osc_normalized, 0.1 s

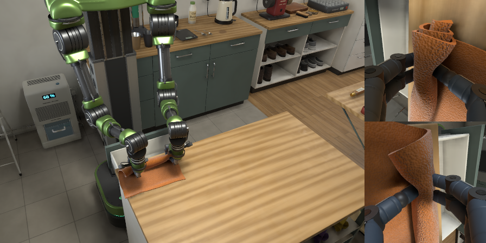R 464 -109 847, -60 0 -80, -80 1 60, 13, tips 0 -16 144, 12 14 146, -12 14 146. L 469 79 847, -59 0 -81, 81 -1 -59, 12, tips 0 15 143, 12 -14 147, -12 -14 146. Base. Camera 1425 -376 1901, -69 37 -62, 46 89 2

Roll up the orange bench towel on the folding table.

[0.018, 0.001, -0.008, 0.001, 0.088, 0.000, 1.00, 0.000, 0.000, 0.000, 0.000, 0.000, 0.000, 0.000, 0.000, 0.000, 0.012, 0.000, -0.002, 0.014, 0.073, -0.002, 1.00, 0.000, 0.000, 0.000, 0.000, 0.000, 0.000, 0.000, 0.000, 0.000, 0.000, 0.000, 0.000]
